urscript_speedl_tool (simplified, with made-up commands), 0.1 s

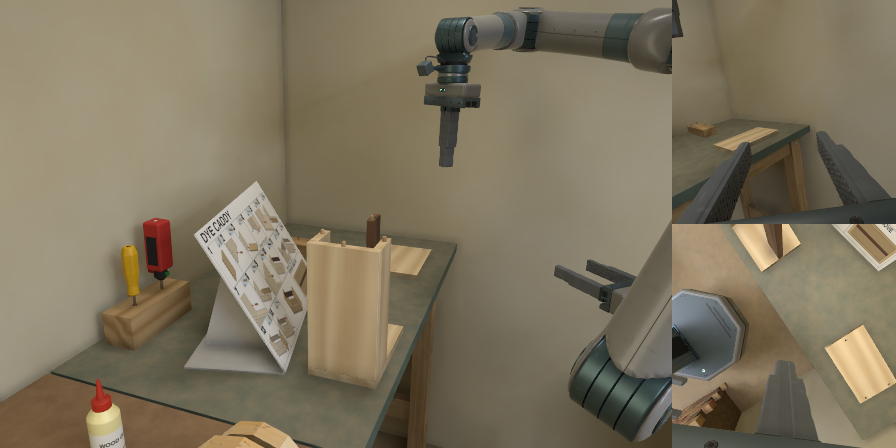R 243 198 1102, -1 100 -1, -46 1 89, 0. L 504 402 977, -36 1 93, 93 0 36, 76. Base. Camera 538, 0 30 95, 100 0 0

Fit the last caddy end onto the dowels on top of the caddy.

right: speedl(in_tool([-0.093, 0.211, 0.160, 0.06, -0.05, -0.57]), a=5)
right: rq_move(175)
left: speedl(in_tool([0.000, 0.000, 0.000, 0.00, 0.00, 0.00]), a=5)
left: rq_move(104)
set_base([0.000, 0.000, 0.00])
